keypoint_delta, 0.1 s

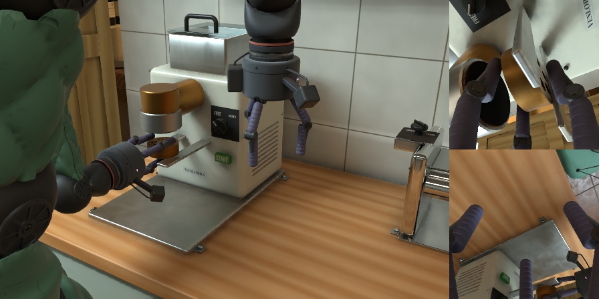R 66 278 666, 0 100 0, -53 0 -85, 85. L -141 370 919, 53 0 85, 0 100 0, 51. Camera 538, 0 38 92, 100 1 0

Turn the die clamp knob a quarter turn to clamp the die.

R500500500 L477499464500501499500501499
